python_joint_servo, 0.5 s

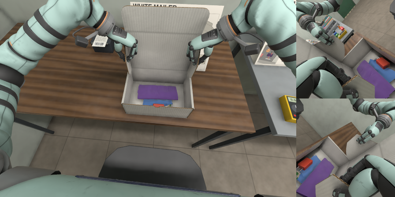R joints 62 52 -33 108 123 -96 2, 462 -112 241, 5 0 -100, 5 100 1, 0, tips 14 22 104, 18 34 102, 4 35 103. L joints 62 52 -34 109 122 -95 4, 459 109 240, 4 0 -100, -8 100 0, 0, tips 14 -23 104, 18 -35 102, 4 -35 103. Torso joints 241. Base. Head 6 54. Camera 131 7 568, 47 6 -88, 10 -100 -1
right.servo_j([1.075, 0.905, -0.572, 1.880, 2.147, -1.681, 0.030])
right.gripper.move(0.000)
right.move_thumb(0.014, 0.022, 0.104)
right.move_index(0.018, 0.034, 0.102)
right.move_middle(0.004, 0.035, 0.103)
left.servo_j([1.082, 0.915, -0.592, 1.903, 2.123, -1.655, 0.067])
left.gripper.move(0.000)
left.move_thumb(0.014, -0.023, 0.104)
left.move_index(0.018, -0.035, 0.102)
left.move_middle(0.004, -0.035, 0.103)
torso.move(0.241)
base.move(0.000, 0.000, 0.000)
head.move(0.098, 0.949)

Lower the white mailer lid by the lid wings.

right.servo_j([0.975, 0.930, -0.531, 2.042, 2.004, -1.612, 0.025])
right.move_thumb(0.014, 0.030, 0.102)
right.move_index(0.016, 0.029, 0.099)
left.servo_j([0.984, 0.927, -0.548, 2.060, 1.975, -1.609, 0.086])
left.move_thumb(0.014, -0.030, 0.102)
left.move_index(0.016, -0.030, 0.100)
